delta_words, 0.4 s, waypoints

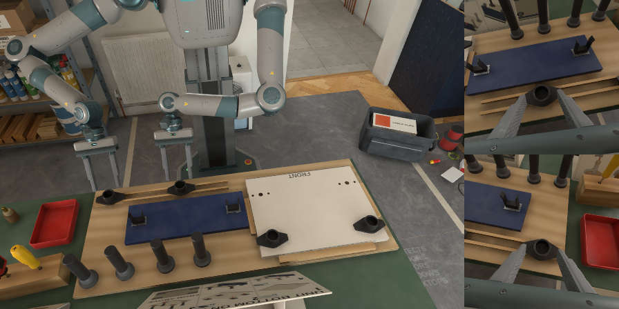R -467 818 639, 11 83 -54, -98 0 -19, 68. L -216 818 675, 6 81 -58, -100 0 -9, 68. Base. Camera 1749, -2 73 69, 100 3 0

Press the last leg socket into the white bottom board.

R right 3 down 29 near 20 tipaway 0 L right 2 down 28 near 20 tipaway 0 B500500500
